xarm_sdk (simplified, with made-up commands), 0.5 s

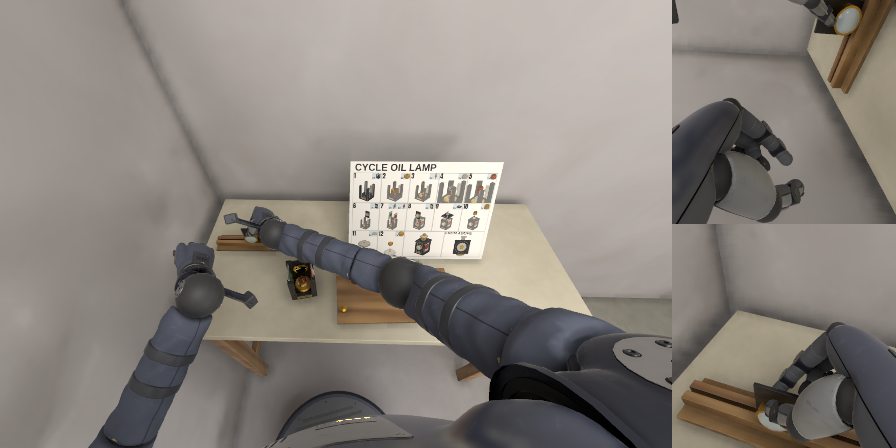R 656 132 80, 21 53 -82, 97 -23 10, 0, tips 15 35 125, 16 55 125, 6 43 72, -10 40 64, -21 39 58. L 497 257 157, 24 66 -71, -97 24 -10, 6, tips 15 -32 124, 15 -63 125, 6 -43 74, -10 -41 66, -22 -39 59. Camera 124 -17 708, 61 -14 -78, -22 -97 0
right.set_servo_cartesian([656.5, 131.8, 80.4, 172.8, -34.4, 80.6])
right.set_gripper_position(0)
right.move_thumb(15.5, 35.1, 124.6)
right.move_index(16.2, 54.8, 125.4)
right.move_middle(6.2, 43.5, 72.4)
right.move_ring(-9.8, 40.0, 64.1)
right.move_little(-21.1, 39.0, 57.8)
left.set_servo_cartesian([497.2, 257.1, 157.2, -171.8, 43.8, -98.1])
left.set_gripper_position(55)
left.move_thumb(15.2, -31.7, 124.2)
left.move_index(15.5, -62.6, 125.4)
left.move_middle(6.4, -43.3, 73.9)
left.move_ring(-9.9, -40.6, 65.5)
left.move_little(-21.7, -39.5, 59.2)

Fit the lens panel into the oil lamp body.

right.set_servo_cartesian([651.5, 130.1, 124.3, 171.8, -33.9, 81.4])
right.set_gripper_position(4)
right.move_thumb(15.7, 43.7, 122.2)
right.move_index(17.1, 48.3, 122.8)
right.move_middle(6.2, 43.6, 66.7)
right.move_ring(-9.7, 40.4, 60.2)
right.move_little(-20.9, 40.0, 54.2)
left.set_servo_cartesian([497.4, 256.9, 157.2, -171.8, 43.8, -98.1])
left.set_gripper_position(57)
left.move_thumb(15.2, -31.6, 124.3)
left.move_index(15.2, -61.7, 125.3)
left.move_middle(6.3, -43.3, 74.0)
left.move_ring(-10.0, -40.6, 65.3)
left.move_little(-21.5, -39.5, 59.3)
